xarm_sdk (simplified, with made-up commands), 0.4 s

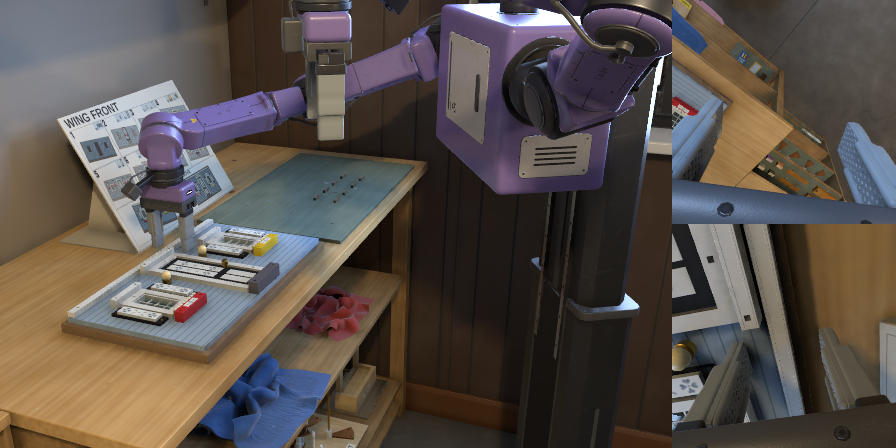R 634 -205 41, 0 -1 -100, 87 -50 0, 56. L 401 300 395, 0 0 -100, 0 100 0, 94. Base. Camera 513 1139 600, -14 -92 -37, -99 15 -1
right.set_servo_cartesian([633.6, -204.7, 40.8, -179.9, 0.4, 59.9])
right.set_gripper_position(506)
left.set_servo_cartesian([401.1, 300.4, 395.2, 180.0, 0.0, -180.0])
left.set_gripper_position(850)
base.move(0.0, 0.0, 0.0)

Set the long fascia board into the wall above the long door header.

right.set_servo_cartesian([633.6, -204.9, 52.3, -179.9, 0.3, 59.9])
right.set_gripper_position(615)
left.set_servo_cartesian([401.0, 300.3, 395.3, 180.0, 0.0, -180.0])
